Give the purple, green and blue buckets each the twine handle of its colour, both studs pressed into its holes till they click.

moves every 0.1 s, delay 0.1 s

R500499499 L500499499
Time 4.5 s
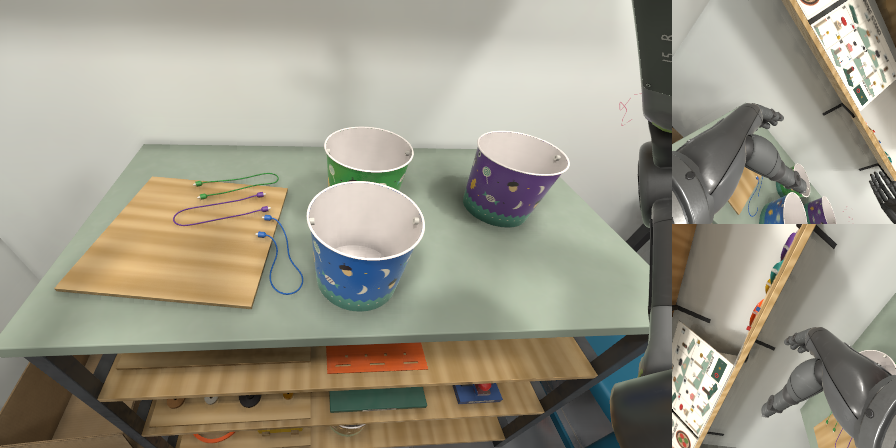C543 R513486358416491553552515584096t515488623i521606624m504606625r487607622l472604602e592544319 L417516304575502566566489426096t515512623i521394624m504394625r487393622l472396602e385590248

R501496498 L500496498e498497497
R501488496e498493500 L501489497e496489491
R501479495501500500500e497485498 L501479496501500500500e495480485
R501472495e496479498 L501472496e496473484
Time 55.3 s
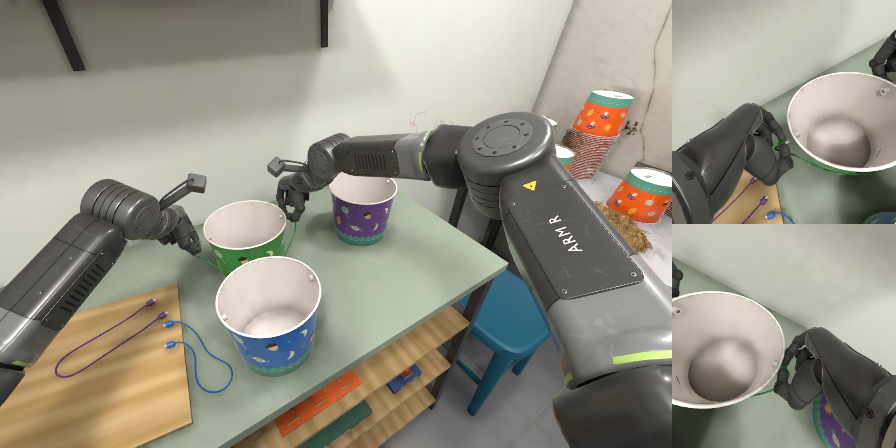C538 R471614404481598489448500585000t518535606i519556609m507545562r490543556l478542551e548545336 L428612377527595515546501411000t518464606i519444608m506455563r490457556l478458551e402588275

L503500504500494500500
L503500504500494500500
L504499503500496500500
L503499502
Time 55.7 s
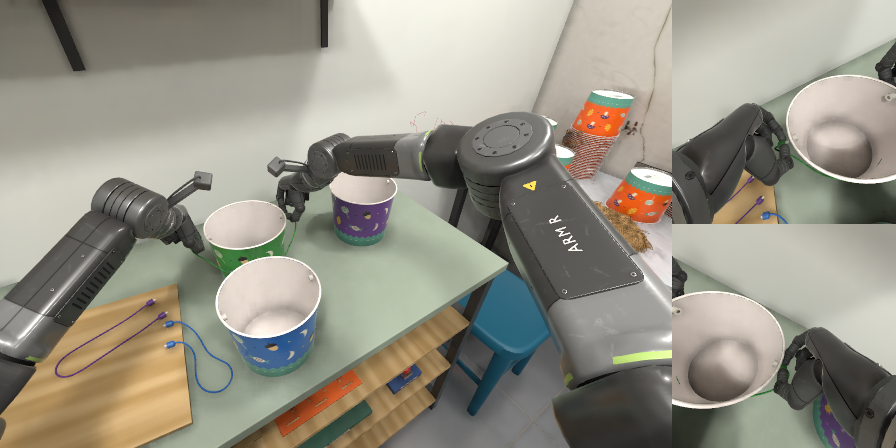C538 R471614404481598489448500585000t518535606i519556609m507545562r490543556l478542551e548545336 L429613379526595516552500414000t518464606i519444608m506455563r490457556l478458551e405588277

L502499500
hold
L501500499
L500501500
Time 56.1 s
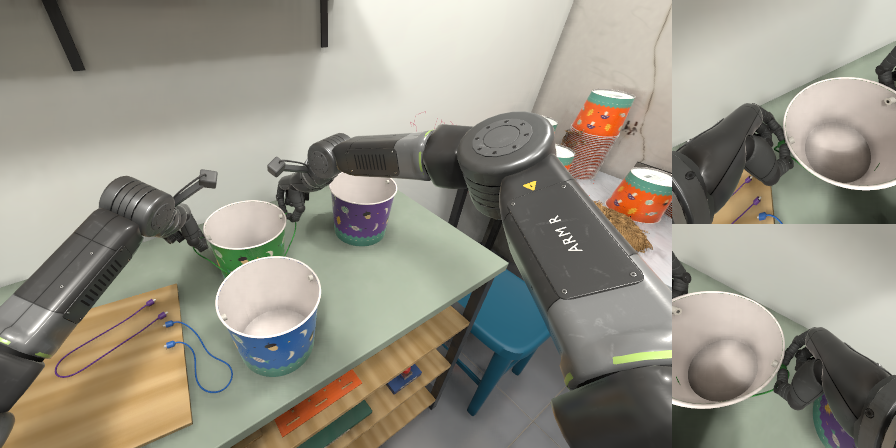C538 R471614404481598489448500585000t518535606i519556609m507545562r490543556l478542551e548545336 L430613380526595516553500415000t518464606i519444608m506455563r490457556l478458551e406587277

L500501500
L500501500
hold
hold
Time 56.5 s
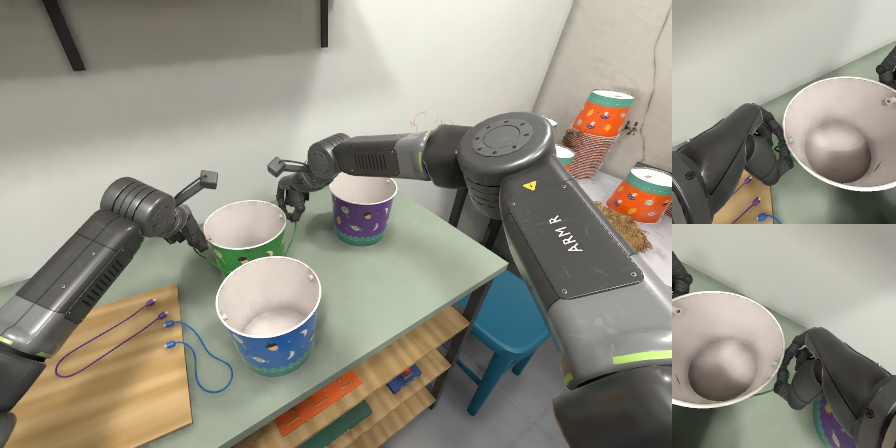C538 R471614404481598489448500585000t518535606i519556609m507545562r490543556l478542551e548545336 L430613380526595516553500415000t518464606i519444608m506455563r490457556l478458551e406587278

L501500499
hold
hold
hold
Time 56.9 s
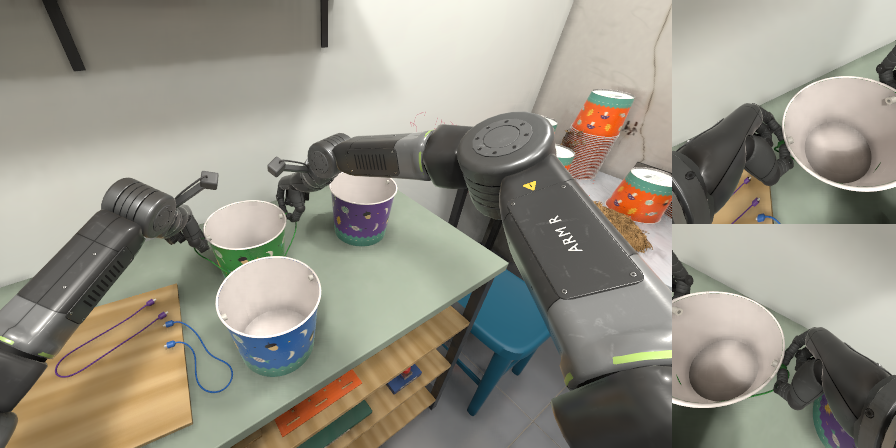C538 R471614404481598489448500585000t518535606i519556609m507545562r490543556l478542551e548545336 L430614380526595517553500415000t518463606i519444608m506455563r490457556l478458551e406588278

R499499497 L501499499
R498499496t503509496 L502499500
R496498495t503510495 L504498501
R495498495t503512494i502489493 L505498502
R493498494500500500500t503513493i502487492e498504501 L506498502e504498503
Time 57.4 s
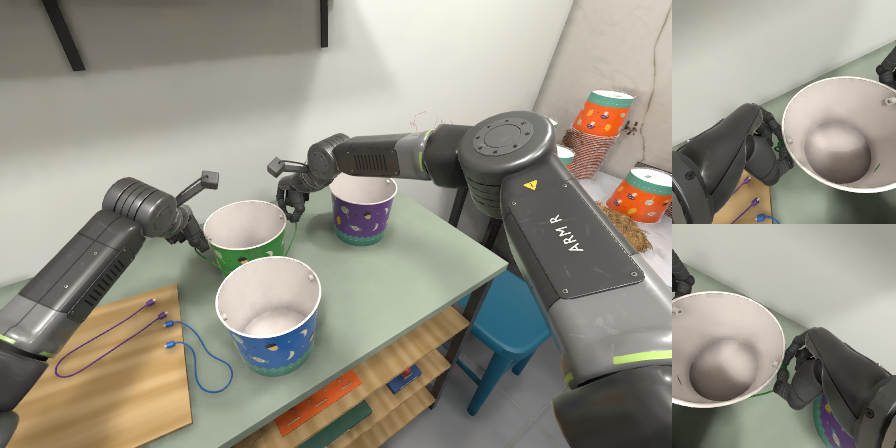C538 R471614403481598489448500585000t519535606i519556609m507545562r490543556l478542551e548544336 L430614380526595516553500415000t517463606i518444608m506455563r490457556l478458551e407587278

R493498494t503515492i503486491e499506501 L507498502e504496504
R493499495t503517491i503485490 L507498502
Rt503518490i504483489 L507498502
L506498501
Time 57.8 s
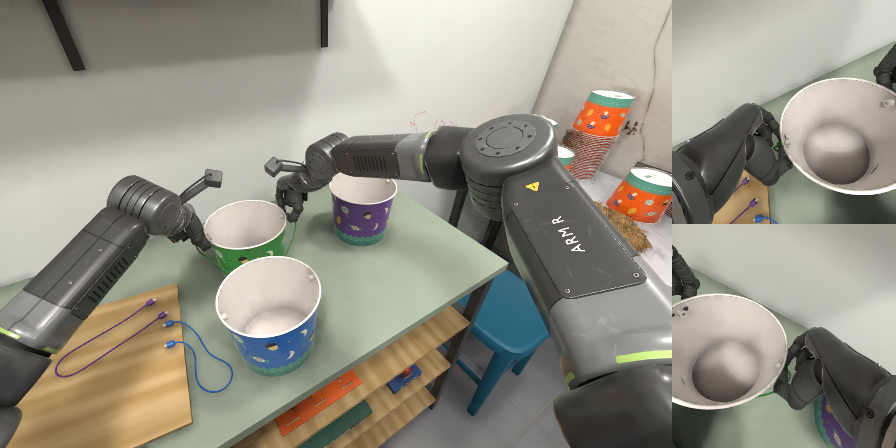C538 R470613403481598489448500586000t518536606i519555608m507545562r490543556l478542551e548545336 L431613381526595516553500415000t516463605i518444608m506455563r490457556l478458551e407586279

hold
hold
R496500496 L504498500
R498500497t503514493i503487492 L502499499t503487493i503514492
R499500497t501505498i501495498 L501499498t501496498i501505498
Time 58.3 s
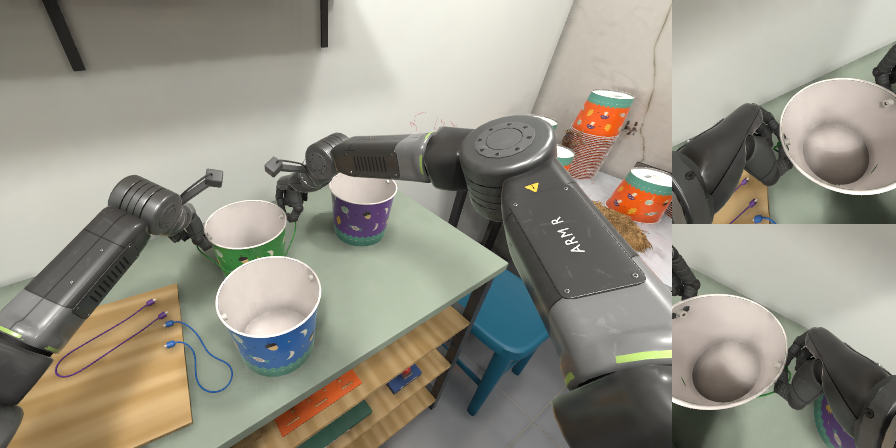C538 R470613403481598489448499586000t518536606i519556608m507545562r490543556l478542551e548546337 L431613381526595516553500415000t516463605i518444608m506455563r490457556l478458551e407586279

Rt500499500i500501500 L500499498t500501500i500499500
R500500498t500498500 L499499497t500501500
R501501499t500498500i500502500 L498499497t500502500i500498500
R503500500t500497501i500502500 L496499497t500502500i500498500
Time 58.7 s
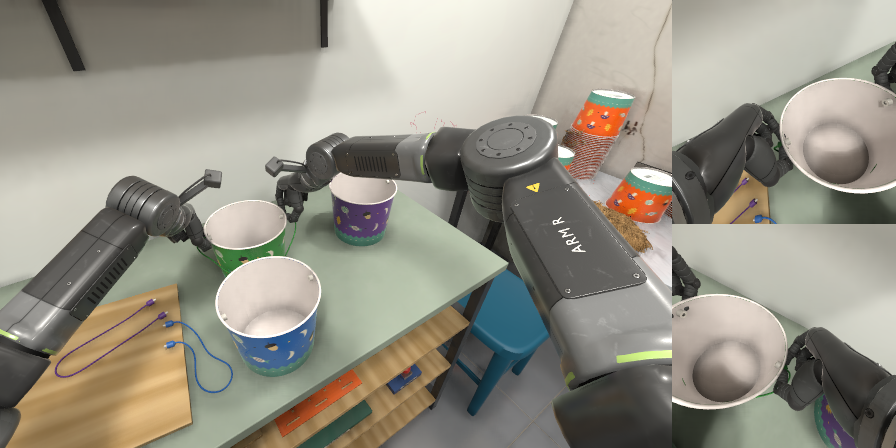C538 R470613403481598489448500585002t518534606i518557609m507545562r490543556l478542551e549546336 L431613381526595517553500415002t517465606i518442608m506455563r490457556l478458551e407587278

R504500501t500494502i499507500m500499502r500499501l500499501 L495500496t500506501i499493499m500501502r500501501l500501501
Rt499491501i499510499m500499505r500499502 L496499497t500508500i499493499m500501505r500502504
R501498499t499495500i499507499m500499506r500498506l501498505 Lt500505501m500502507l501502505
Rt499500499i499502500m500500506r500499504l501499504 Lt501501500m500501507r500501507l501501504
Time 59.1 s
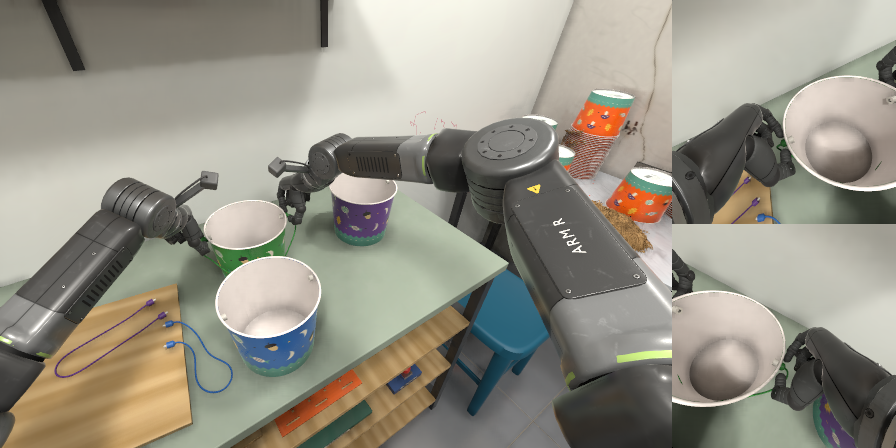C538 R472614403481598489448500585013t518526607i518565608m507544566r490542557l478541552e549546336 L430613380526595516553500415012t516472606i518435607m506456566r490459558l478459552e406587277

Ri500499500m500500506r500499506l501499506 Lm500500506l501501506
Rm500500505r500499505 Lr500500504
Rl501499504 Li500501500r500500502l500501504
R499499498500501501500l500500502 L499499499499501501500m500500501r500500502l500500502
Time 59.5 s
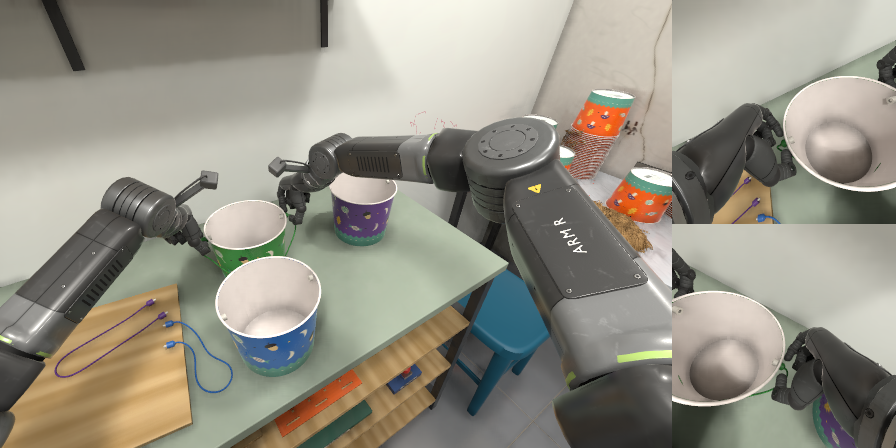C538 R472614403481598489448500585012t517528607i517566608m507544573r490540564l478539558e549546336 L430613380526595516553500415012t517472606i517434607m506456573r490459565l479461558e406587277

R498498497499502501500m499500501r500500501 L499499499498502503500l500500501
R497498497499503501500 L499498499498503504500
R497498497499503501500t501505500i501495500 L500498499498504503500t500495500i500505500
R498498497l501500500 L499498499499503502500
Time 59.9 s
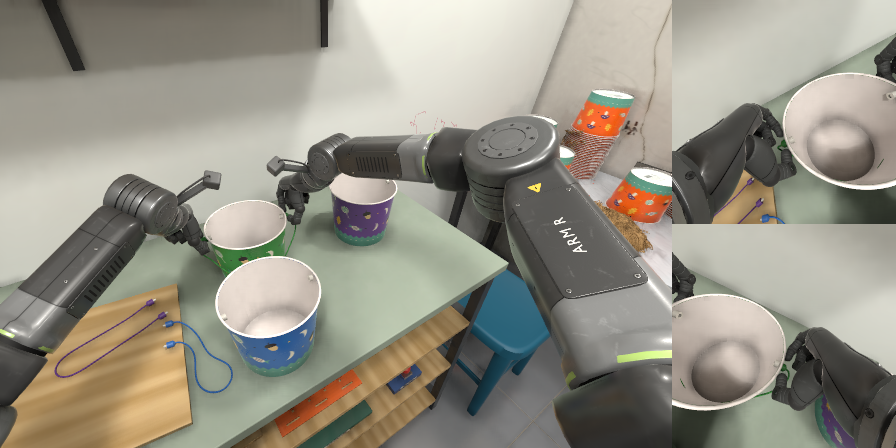C538 R471613403480597488450500587011t517528607i517566608m506544574r490540566l478539560e549546336 L430613380523596513550500414011t517471606i517435607m506457574r490459566l479461560e406586278

Rt500504500i500495500 L499499499499502502500
R499498498500501500500t500502500i500495500 Li500505500
Ri501495500 Lt500499500
Rt500502500i501494500 Lt500498500i500505500
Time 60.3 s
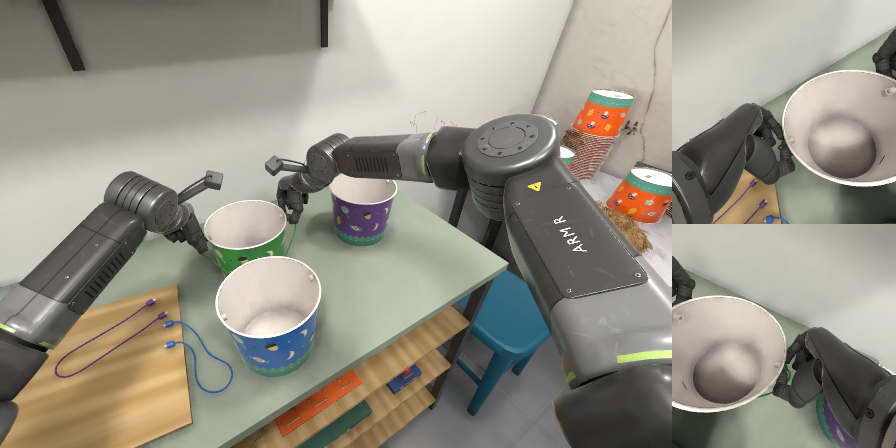C538 R470613403479597488452500588003t518533607i518559608m506544574r490540566l479539560e549545336 L429613380521597511548500412003t517467606i518441608m506457574r490459566l479461560e407585279

Rt500503500i500497500 Lt500497500i501505500
Rt500502498i500497498 Lt501499499i501503498
Rt501509494i502491493m500500498r500500498l500500498 Lt501492495i502508494m500500498r500500498l500500498
Rt502515491i503485490m500500497r500500497 Lt502486491i503514490m500500497r500500497
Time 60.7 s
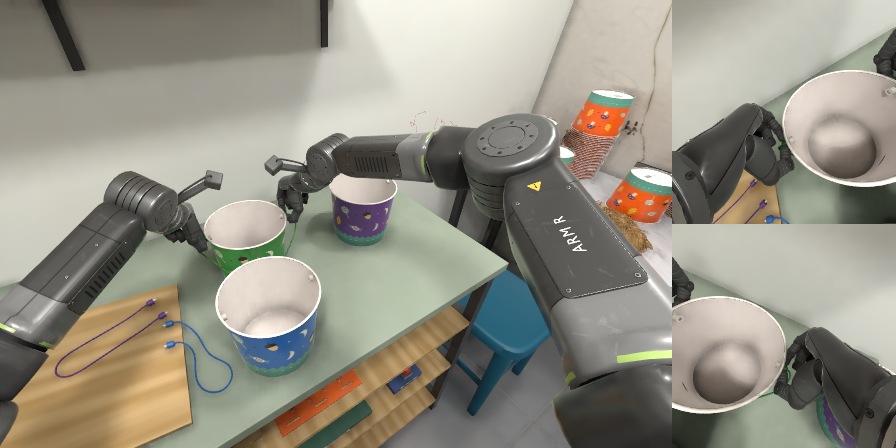C538 R470613403479597488452500588001t517534606i518557608m506544574r490540566l479539560e549545336 L429613380521597511548500412001t518466606i519443608m506457574r490459566l479461560e407585279

Rt502516491i503485490l501500497 Lt502484491i503514491m500500497l501500497
Rt502516491i503484490m501500497r500500497 Lt502484491i503515491m500500497r500500497
Rm501500497r500500497l501501497 Lt502484492m500500497r500500497l501499497
R500498498501500499500m500500497 L500498498500500501500m500500497
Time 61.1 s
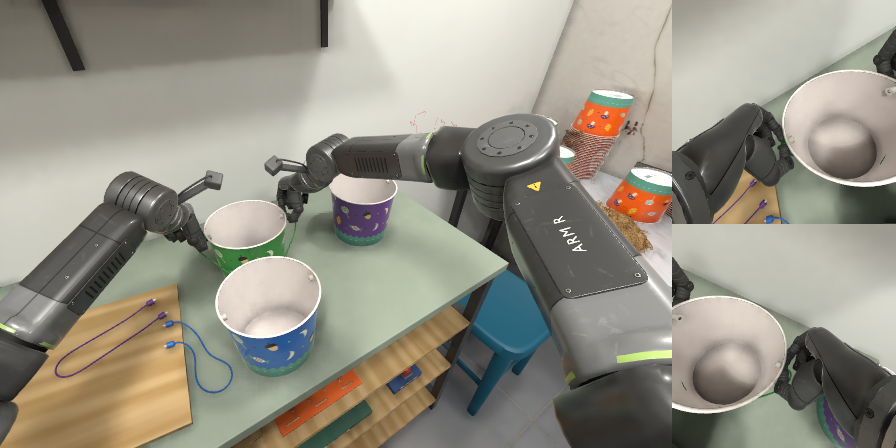C538 R470613403479597488452500588000t518536605i519556607m506544570r490540562l479539556e549545336 L429613380521597511548500412000t518464605i519444607m506457570r490459562l479461556e407585279

R500498498501500498500m500500497r500500497l500500498 L500498499499500502500t502484491i503515490m500500497r500500497l500500498
R500498499502500498500m500500497l500500498 Lm500500497l500500498
R499499499501500498500m500500497r500501497l500500498 L500498499499500502500i503516490m500500497r500500497l500500498
R499499498
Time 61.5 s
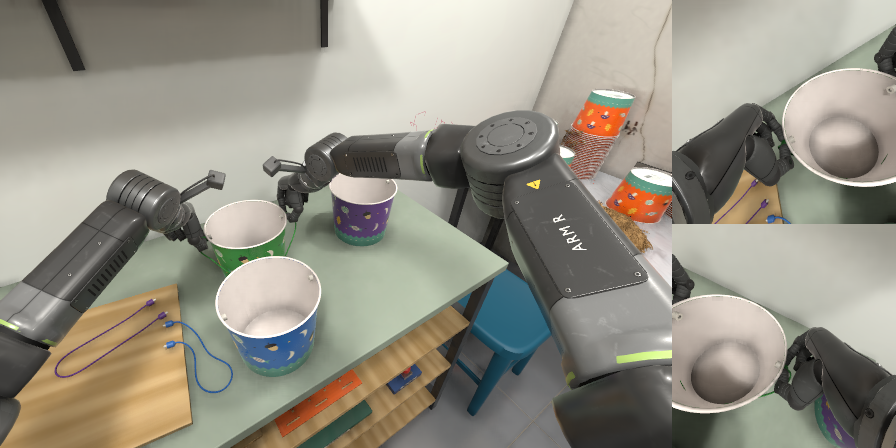C538 R471613403481598490452500588000t518536605i519556608m507544566r490540559l479540553e548544336 L429613380519598510548500412000t518464605i519444607m507456566r490460559l479460553e407584279

Rm500500497r500501498l500501498 Lm500499498r499499498l500499498
hold
hold
R499498498m500501499r500501499l500501499 L501499499m500499499r500499499l500499499
R498498497 L502499500
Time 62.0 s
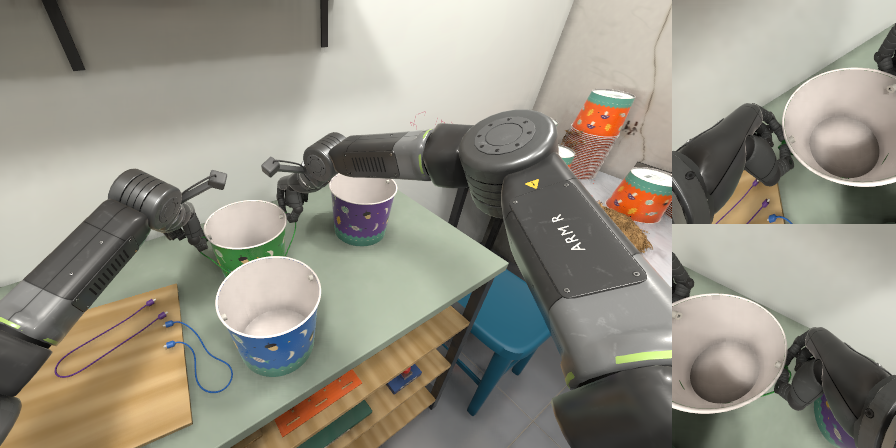C538 R471613403482598490452500588000t518536605i519556608m507544563r490541557l478541551e548544336 L429613380518598510548500412000t518464606i519444608m507455564r490459557l478459551e408584280

R497498497 L503499500
R496498496r499501499 L504498501
R495498496 L505498501
L506498501
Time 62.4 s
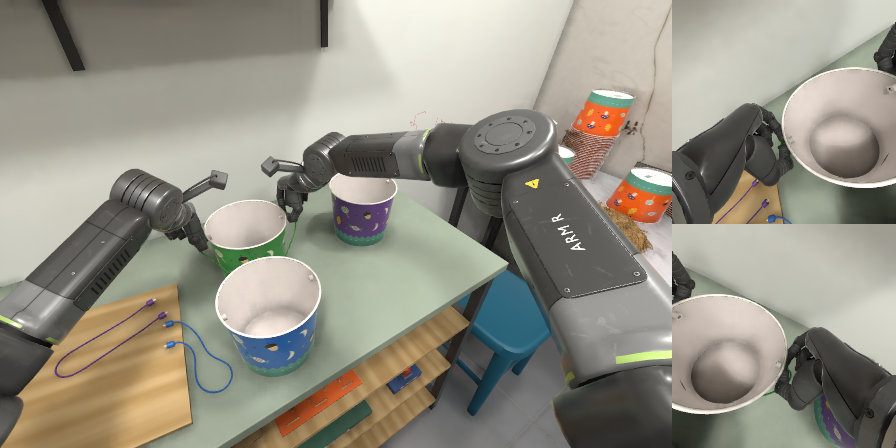C538 R470613403482598490452500588000t517536605i519556608m507545562r490542556l478542551e548544336 L430613380518598510548500412000t517464606i519444608m507455563r490458556l478458551e408584280

R495499496 L506498501
Re499506501 L506498501e505499503
L506498500e503498503
R495499495
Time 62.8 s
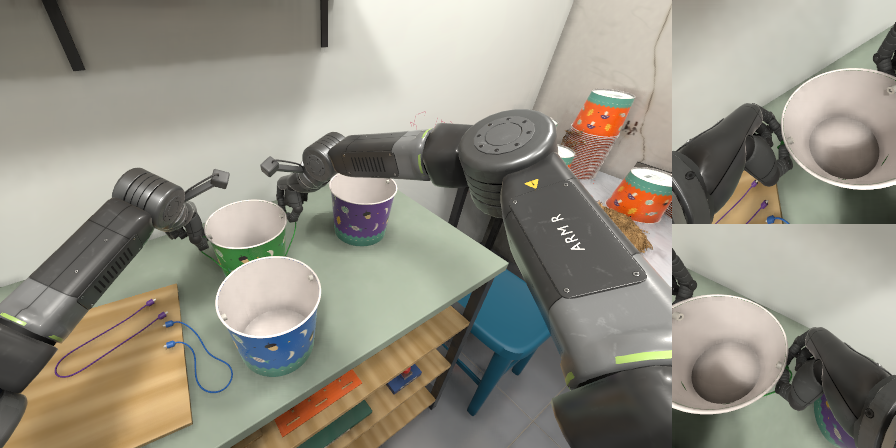C538 R470613403482598490453500588000t516536605i519556608m507545562r490543555l478542551e548544336 L430613381518598510549500413000t516464605i519444608m507455563r490458556l478458551e409584280

R494498495
hold
hold
R496499496 L504498499
R498499497t503512494i503487492 L502498498t503488494i502512492r500499500
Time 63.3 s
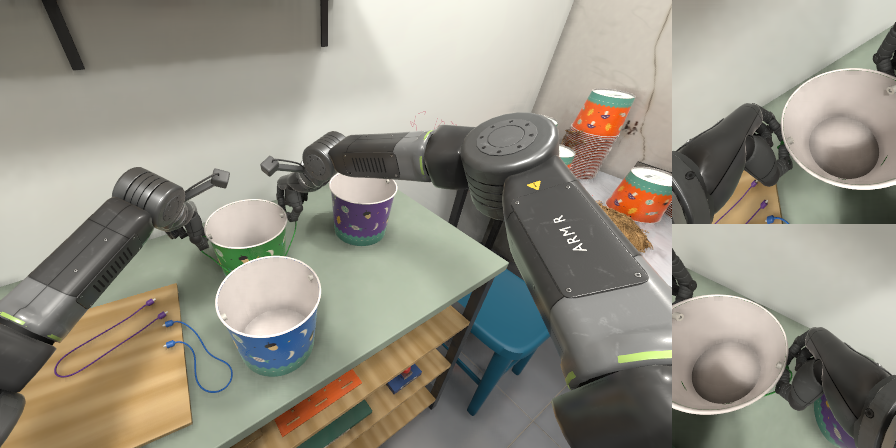C538 R470613403482598490453500588000t516536605i519556608m507545562r490543555l478542551e549545336 L430613381518598510549500413000t516464605i519444608m507455563r490458556l478458551e408583280

R499499498t501504499i501495498 Lt501496498i500505498
Rt500499500i500501500 L501499498t500501500i500499500r500501500
R500499499t500499500 L500499498t500501500r500501500
R501499499t500498500i500502500 L498500497t500502500i501498500
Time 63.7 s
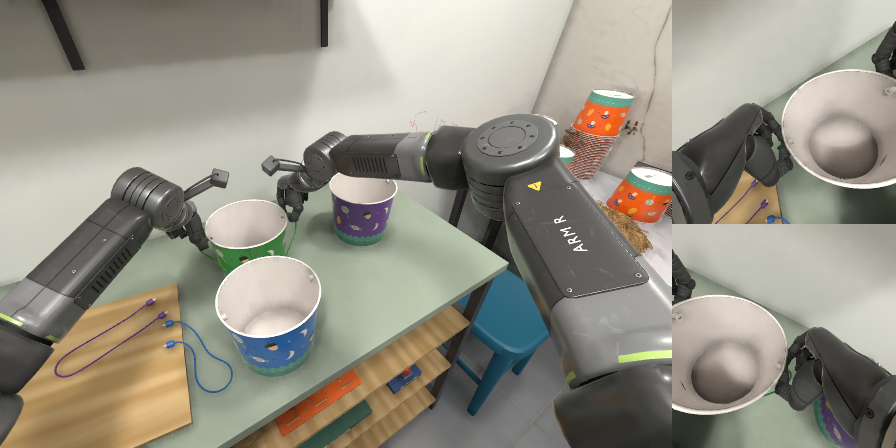C538 R471613403482598490452500588001t516535606i518557608m507545562r490543555l478542551e549545336 L430613381518598510548500412001t516465606i519443608m507455563r490458556l478458551e408583280

R503499500t500497501i500502500 L496500497t500503501i500498500
R504500501t500494500i499507500m500499502r500499502l500499501 L495500496t500506500i499493499m500501502r500500501l500501501
R504499501t500493501i499508499m500499506 Lt500507501i498492499m500501505r500502503
Rt501497500m500499508r500498506l500499504 Lt501504500i499494500m500500506r500501506l500501504
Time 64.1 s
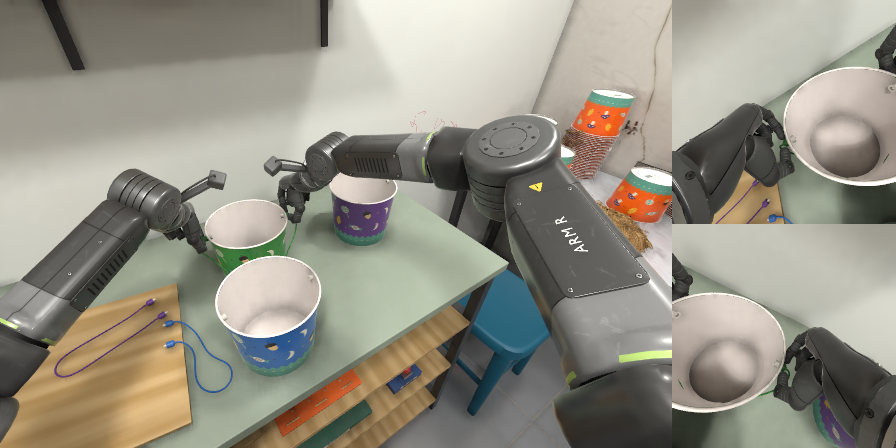C538 R472613403482598490452500588008t516530606i518562608m507544563r490542556l478541551e549546336 L429613380518598510548500412008t516470606i519438608m507455564r490459557l478459551e407584279

Ri500502500m500499507r500499504l501497505 Lt501501500i499498500m500500506l501501503
Rm500500506l501499506 Lt501499500m500500505r500500503l501501506
Rr500500505l501500503 Lm500501505r500500502
R500498499i500499500m500500503r500500505l500501503 L498497498i500501500r500500504l500501504
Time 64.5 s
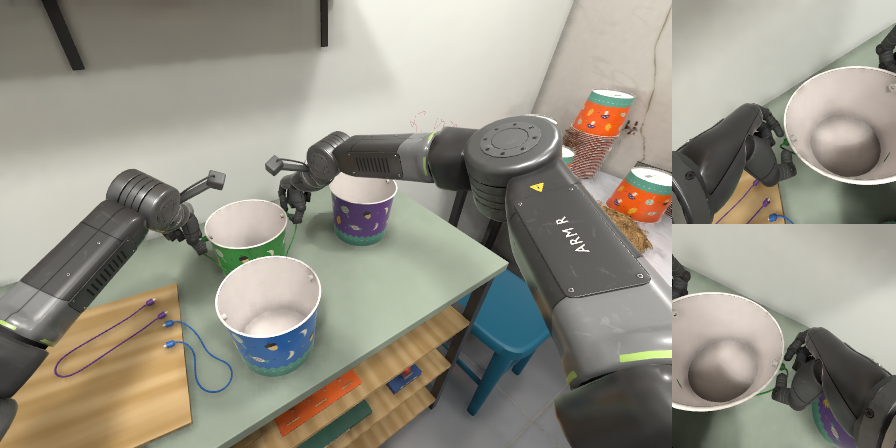C538 R472613403482598490452500588011t517528606i518566608m507543573r490541561l478539557e550546336 L429613380518598510548500412012t517472606i517434608m507456572r490460562l479460556e407584279

R501495499l500500502 L498495498r500500502l500500502
R503489500t500501499i500498499 L496489497t500499500r500500502
R507480501501500500500t500504499i500496499m500500498r500500499l501500499 L493481494t501496499i501504499m500500499r500500499l501500500
R510471499503500501500t500501500i500499500m500501500r500499500l501500500 L488471489503500501500t500499499i500501499m499500500r500500501
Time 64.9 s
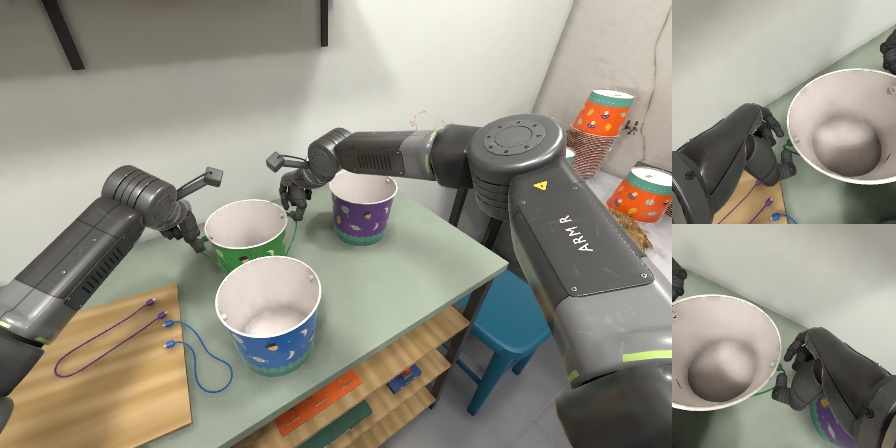C538 R473611404482598490452500588010t517529606i518564607m507543574r490540566l478539559e550545336 L428611379518598510548500412011t517471607i517435608m507456574r490460565l479461559e406583279

R512464493507500503500t500503499i500497499m500500499r500500499l501500499 L484465481506500503500t500496499i500504499m500500499r500500499l500500499
R512464487511501505500t500499501i500501501m500500501r500500501l500500501e530469488 L482466476510501505500t500501501i500499501m500500501r500500501l500500501
R511471481514502506500 L483473473512502506500t500501501i500499501
R509478478514502507500 L484480473513502506500
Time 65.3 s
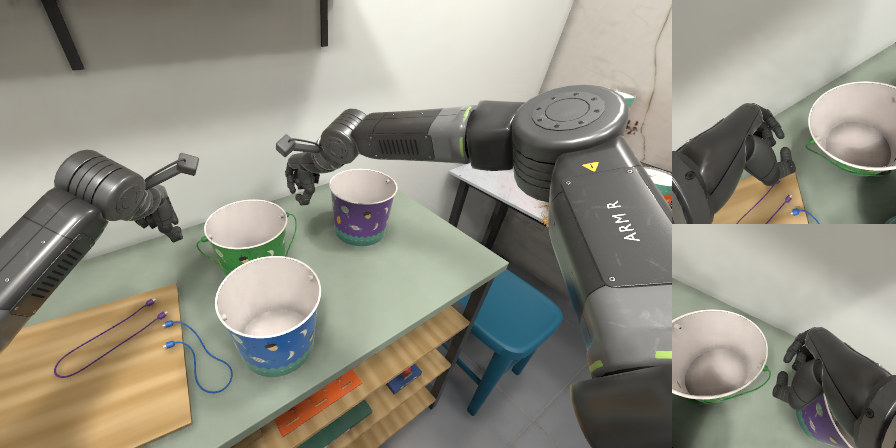C538 R477598402477597501453488588007t517531606i518563608m507543574r490540566l479539559e559537333 L422598373513597520547511412007t518469606i518437607m506457574r490460565l479461559e398582274

R507483476513501507500i500501500e530490489 L485483473513501506500
R507483475514501508500e538511493 L485483472514501507500
R508482475516501508500e542528495 L486482472514502507500
R509481475517502508500e541534494 L485482471515502507500
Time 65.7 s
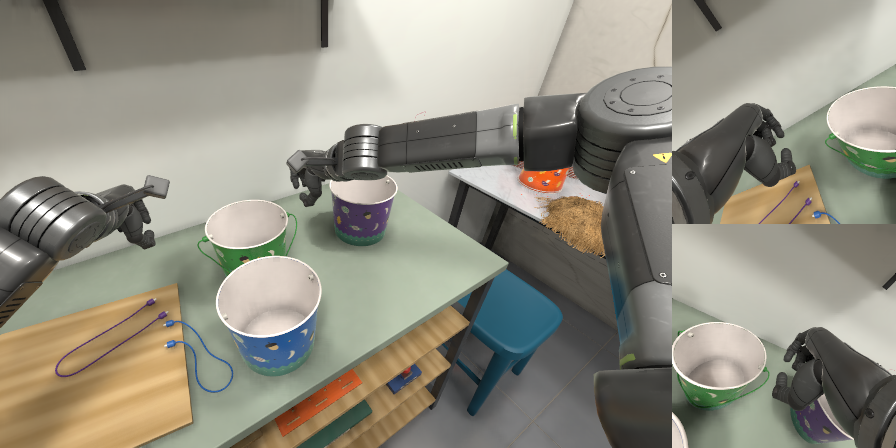C538 R480591394468592520457467584009t517530606i518564608m507543574r490540566l478539559e572532329 L415591363505592538544532416009t517470607i518436608m506457574r490460566l479461560e387586263

R510479473519502509500e537540493 L483481467517502508500
R511474468522502511500e536540490 L478477460520502510500e473506448
R513472464525503512500e532535488 L475473455523502511500e473504439
R511473466523503512500e522525488 L476473455523503511500
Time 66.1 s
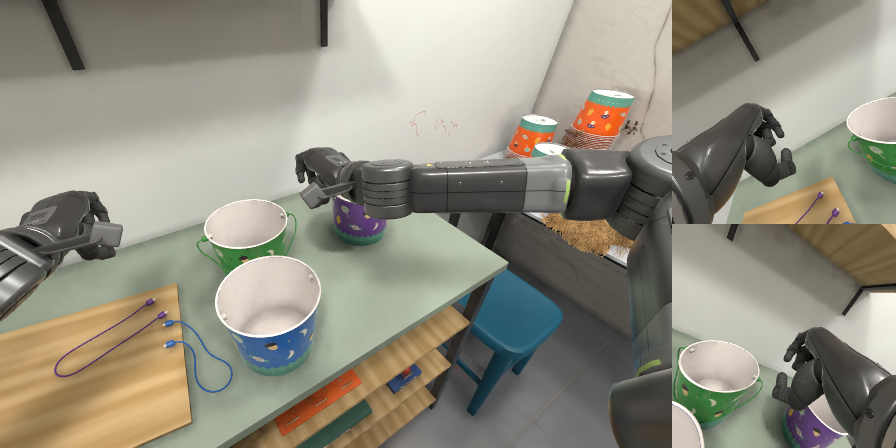C538 R484581383457578545466440572009t517530606i518564608m507543574r490540566l478539559e588546326 L407582350495580560536557426009t517470607i518436608m506457574r490460566l479461560e377590246

R508480472519502509500e515517492 L480478461520503510500
R505487484512501506500 L486485473514502507500
R502493493506500503500 L492490485509501504500
L496496494
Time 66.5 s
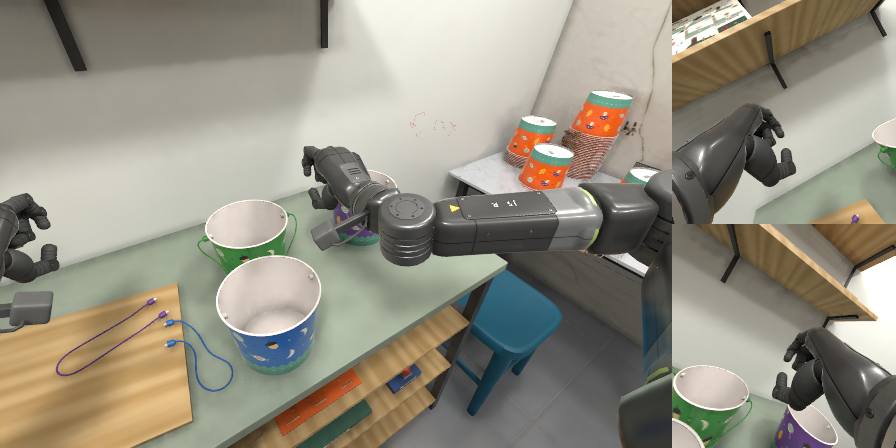C537 R487573375450560562476421557009t517530606i518564608m507543574r490540566l478539559e595553323 L400573338489562578525577442009t517470607i518436608m506457574r490460566l479461560e370590225

hold
hold
hold
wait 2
R501500499
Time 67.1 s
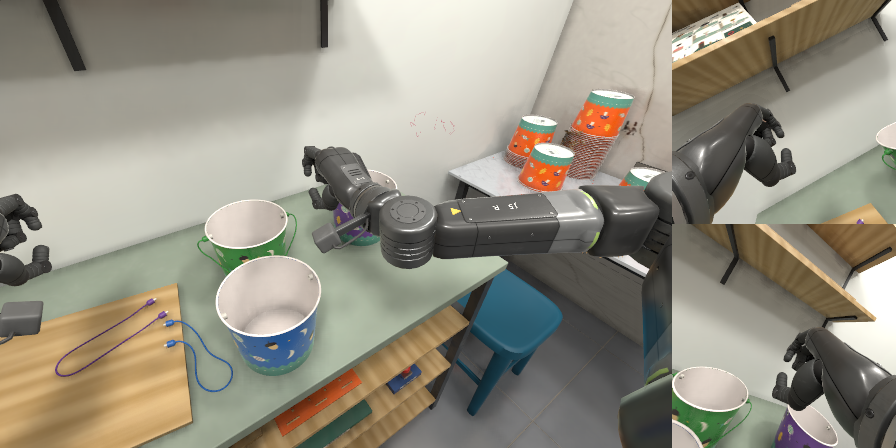C537 R487573374450560563476421556009t517530606i518564608m507543574r490540566l478539559e595554322 L399573337489560579525579444009t517470607i518436608m506457574r490460566l479461560e370590222

R501500500 L500500500
hold
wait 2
B498502500
B490509500
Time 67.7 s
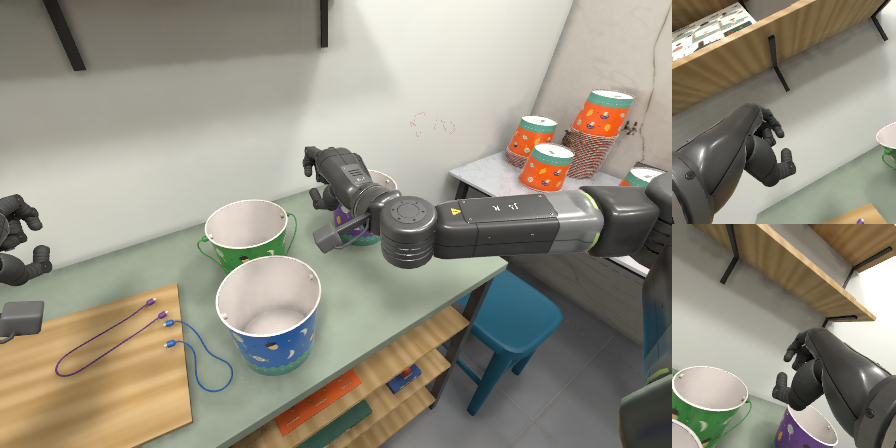C537 R487573375450560563475421556009t517530606i518564608m507543574r490540566l478539559e595554322 L399573337489560579525579444009t517470607i518436608m506457574r490460566l479461560e370590222

R500499498 B479520500
B468530500
B462536500
B461537500
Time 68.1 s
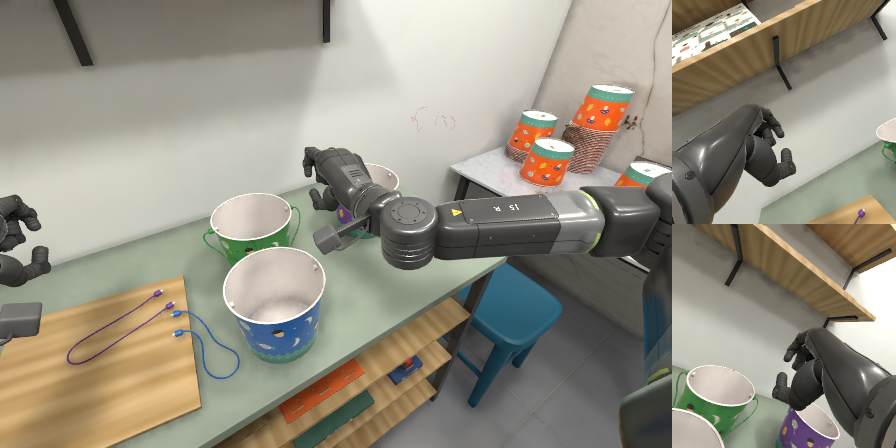C538 R487574373450560562476421557009t517530606i518564608m507543574r490540566l478539559e594554320 L399573335488561579525579443009t517470607i518436608m506457574r490460566l479461560e368590219

B466533500
B475523500
L503501507 B488511500
hold
